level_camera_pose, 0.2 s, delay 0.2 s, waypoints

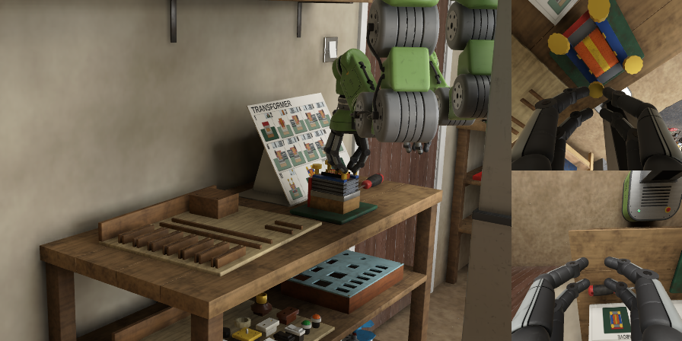R 489 401 2097, 0 100 0, -59 0 -81, 22, tips 18 -19 147, 18 19 147, -18 19 147, -18 -19 146. L 241 396 1796, 0 100 -1, 97 0 26, 18, tips 19 16 146, 18 -19 146, -18 -13 146, -18 12 146. Base. Camera 536, 0 22 97, 100 -2 0
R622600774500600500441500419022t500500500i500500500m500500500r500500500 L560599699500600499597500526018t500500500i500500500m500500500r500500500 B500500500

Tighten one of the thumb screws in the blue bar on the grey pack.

R622600774500600500441500419023t500499500r500499500 L558599699500600499594500466000t500493498i500512497m500509497r500491497
